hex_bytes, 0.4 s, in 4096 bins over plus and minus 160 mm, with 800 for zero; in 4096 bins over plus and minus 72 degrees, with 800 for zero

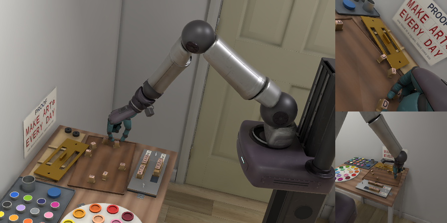R -51 960 1393, 0 100 0, -98 0 -21, 11, tips 15 28 125, 15 65 126, 6 44 74, -10 40 66, -21 39 60. Base. Camera 1005, 7 51 86, 99 -14 0

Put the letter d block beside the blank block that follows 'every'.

7FA80589C7F17FA7FFF047FE83C8007FF7BD802800800800800800800800800800800800800
